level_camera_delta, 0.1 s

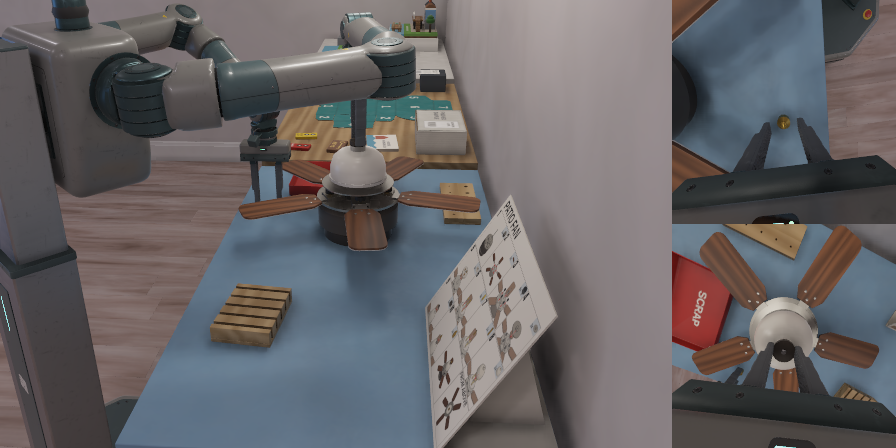R 48 516 1574, 0 100 0, 17 0 -98, 38. L -193 728 1693, 0 100 0, -100 0 8, 49. Base. Camera 771, -1 43 90, 100 1 0

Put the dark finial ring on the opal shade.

R500504500500500500528 L500525500500500500500 B500500500
